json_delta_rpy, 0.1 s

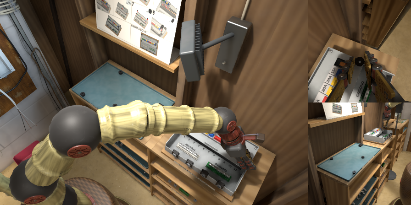R 527 -493 131, 19 -51 -84, -94 -35 0, 24. Base. Camera 65 -386 919, 51 35 -79, 55 -84 -1

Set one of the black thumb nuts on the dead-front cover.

{"arm": {"position": {"x": -0.2, "y": 0.0, "z": -1.6}, "rotation": {"roll": 0.6, "pitch": 0.3, "yaw": 0.0}, "grip": 0.10}}
